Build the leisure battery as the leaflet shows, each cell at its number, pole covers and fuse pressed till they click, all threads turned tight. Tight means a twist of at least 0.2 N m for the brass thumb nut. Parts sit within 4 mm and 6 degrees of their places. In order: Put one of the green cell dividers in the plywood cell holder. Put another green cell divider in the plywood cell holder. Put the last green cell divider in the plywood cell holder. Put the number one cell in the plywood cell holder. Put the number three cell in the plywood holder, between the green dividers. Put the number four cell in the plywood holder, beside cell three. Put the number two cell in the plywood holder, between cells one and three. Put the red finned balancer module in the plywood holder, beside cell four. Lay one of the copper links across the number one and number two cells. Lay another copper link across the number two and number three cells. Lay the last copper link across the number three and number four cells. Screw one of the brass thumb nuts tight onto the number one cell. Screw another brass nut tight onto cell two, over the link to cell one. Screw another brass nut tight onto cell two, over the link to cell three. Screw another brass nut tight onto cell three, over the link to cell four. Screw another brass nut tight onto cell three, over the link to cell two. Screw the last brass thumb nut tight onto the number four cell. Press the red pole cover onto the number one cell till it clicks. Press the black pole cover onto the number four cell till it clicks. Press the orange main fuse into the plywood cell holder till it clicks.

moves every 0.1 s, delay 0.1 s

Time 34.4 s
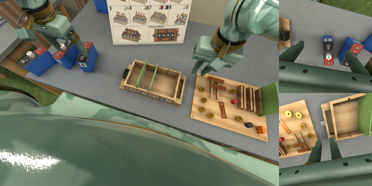C567 R558587308499600500405499532022e618540267 L435584330500600500405500532110e374536292 E519568

R562497486e528500452
R562498486
R563499487
R562500487
R562502487
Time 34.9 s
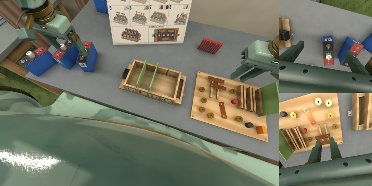C567 R591585301499600500405499532022e632539241 L435584330500600500405500532110e374535292 E519568

R561502487
R561503487
R561504487
R557506488500500499503
R551509489
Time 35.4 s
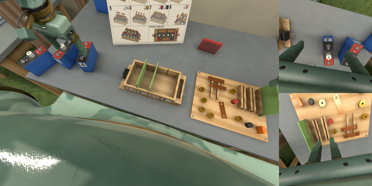C567 R624587294499600500405499532022e636539223 L435584330500600500405500532110e374536292 E519568

R536511493
R520512496
R507509498500500499503
R502504499
R500501500
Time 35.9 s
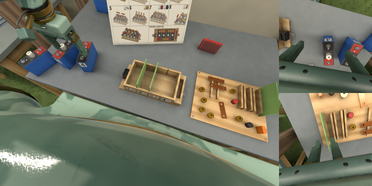C567 R640592290500600500405500532025e636540218 L435584330500600500405500532110e374536292 E519568

hold
hold
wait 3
R500504500
R499508500
R499515500500501500500
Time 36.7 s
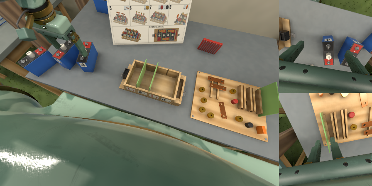C567 R641594290500600500405500532025e636540218 L435584330500600500405500532110e374536292 E519568

R499520500501501500500
R499523500
R500522500
R500519500
R499515499
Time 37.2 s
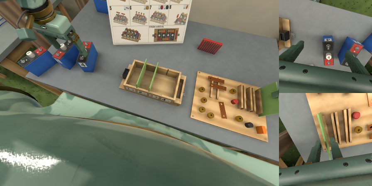C567 R640605291500600500405500533025e635543218 L435584330500600500405500532110e374536292 E519568

R499510500
R500506500
R500502500
hold
hold
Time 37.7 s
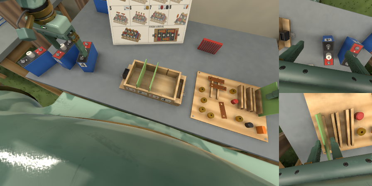C567 R640609291500600500405500532025e635544219 L435584330500600500405500532110e374536292 E519568

R500499499500500500475
hold
hold
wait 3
R500494500
R500487500
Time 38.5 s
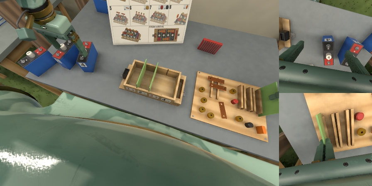C567 R640609290500600500405500532003e635544219 L435584330500600500405500532110e374536292 E519568

R499477500
R495469500
R483466503
R469469506
R455476509
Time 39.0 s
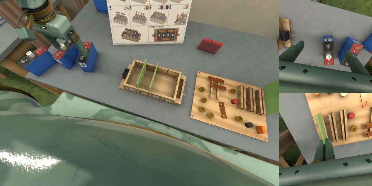C567 R637596291500600501405500533003e635541218 L435584330500600500405500532110e374536292 E519568

R446482510
R441486510
R440487510
R440488511
R440489511
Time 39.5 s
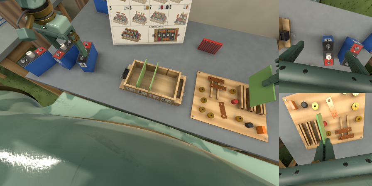C567 R610586296501600500405500533003e635540229 L435584330500600500405500532110e374536292 E519568

R440490511
R440491511
R440493511
R440495511
R440496511e471495547
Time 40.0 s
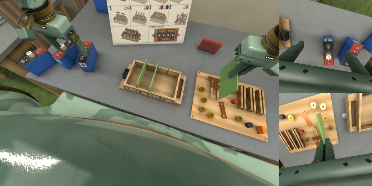C567 R578582303501600500405501533003e628536252 L435584330500600500405500532110e374536292 E519568

R440497511e468497545
R440498511e463496544
R440500511e458496542
R444504511e458500536
R450510509e463506528
